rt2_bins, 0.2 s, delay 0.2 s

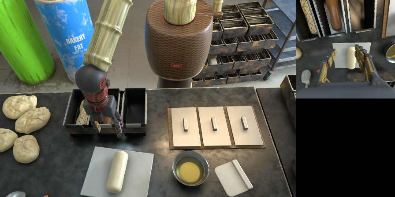R 706 -233 169, -1 0 -100, 1 100 0, 68. Camera 1139 -6 946, -60 -10 -80, -11 99 -4

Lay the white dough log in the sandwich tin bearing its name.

0 156 137 112 128 128 126 124
